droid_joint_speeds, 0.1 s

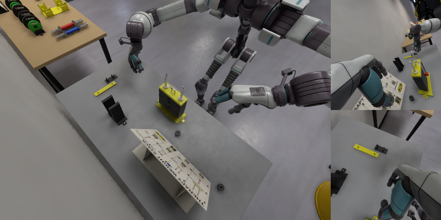R joints 69 53 -32 111 67 -105 140, 694 -293 153, 21 65 -73, -6 -74 -67, 29, tips 24 23 136, 24 92 136, 9 54 93. L joints 146 71 -109 109 120 -42 -23, 706 258 384, 18 -25 -95, -58 76 -30, 66, tips 22 -15 153, 30 -101 154, 5 -102 155. Torso joints 438. Base. Camera 1088 295 881, -38 -33 -87, -70 72 3

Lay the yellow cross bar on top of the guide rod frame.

[0.37, -0.11, -0.41, -0.62, -0.51, -0.23, -0.60, 0.78, 0.002, 0.016, -0.004, -0.007, 0.035, 0.051, 0.000, 0.000, 0.000, -0.03, 0.00, -0.02, 0.01, -0.01, 0.03, -0.01, 0.44, 0.000, 0.000, 0.000, 0.000, 0.000, 0.000, 0.000, 0.000, 0.000, 0.015, 0.000, 0.000, 0.00]
